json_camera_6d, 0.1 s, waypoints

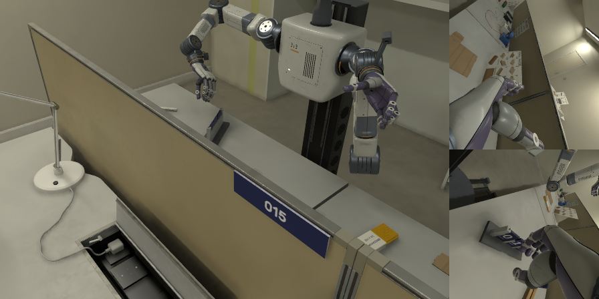R -89 -219 1634, -22 96 19, 84 28 -46, 31, tips 15 24 124, 21 70 125, 4 70 126, -12 70 122, -28 72 109. L 340 -113 929, -71 38 -60, -68 -61 41, 96, tips 15 12 123, 21 -106 124, 4 -106 125, -13 -107 122, -28 -104 102. Base. Camera 1626, 1 -82 -57
{"right": {"position": [-0.089, -0.219, 1.634], "rotation": [0.497, -0.058, 0.866, 0.840, 0.284, -0.463], "gripper": 0.031, "thumb": [0.015, 0.024, 0.124], "index": [0.021, 0.070, 0.125], "middle": [0.004, 0.070, 0.126], "ring": [-0.012, 0.070, 0.122], "little": [-0.028, 0.072, 0.109]}, "left": {"position": [0.340, -0.113, 0.929], "rotation": [0.209, -0.695, -0.688, -0.677, -0.611, 0.411], "gripper": 0.096, "thumb": [0.015, 0.012, 0.123], "index": [0.021, -0.106, 0.124], "middle": [0.004, -0.106, 0.125], "ring": [-0.013, -0.107, 0.122], "little": [-0.028, -0.104, 0.102]}, "base": [0.000, 0.000, 0.000]}

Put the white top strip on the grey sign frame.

{"right": {"position": [-0.170, -0.246, 1.674], "rotation": [0.826, -0.041, 0.563, 0.529, 0.406, -0.746], "gripper": 0.030, "thumb": [0.016, 0.025, 0.124], "index": [0.021, 0.070, 0.125], "middle": [0.004, 0.070, 0.126], "ring": [-0.012, 0.070, 0.122], "little": [-0.028, 0.072, 0.109]}, "left": {"position": [0.340, -0.113, 0.928], "rotation": [0.209, -0.695, -0.688, -0.677, -0.611, 0.411], "gripper": 0.096, "thumb": [0.015, 0.012, 0.123], "index": [0.021, -0.106, 0.124], "middle": [0.004, -0.106, 0.125], "ring": [-0.013, -0.107, 0.122], "little": [-0.028, -0.104, 0.102]}, "base": [0.000, 0.000, 0.000]}
